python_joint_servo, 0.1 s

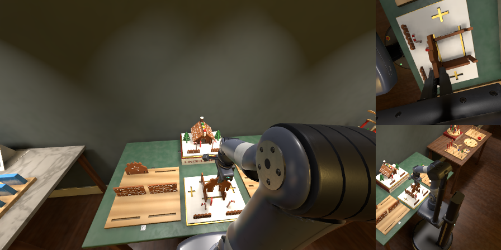R joints 11 11 115 2 54 -101, 348 -46 211, 0 3 -100, 100 -2 0, 8. Torso joints 580. Base. Camera 27 144 782, 81 -9 -59, -11 -99 0
arm.servo_j([0.186, 0.196, 2.014, 0.043, 0.938, -1.760])
arm.gripper.move(0.008)
torso.move(0.580)
base.move(0.000, 0.000, 0.000)

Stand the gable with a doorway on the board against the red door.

arm.servo_j([0.189, 0.225, 2.033, 0.045, 0.890, -1.766])
arm.gripper.move(0.006)
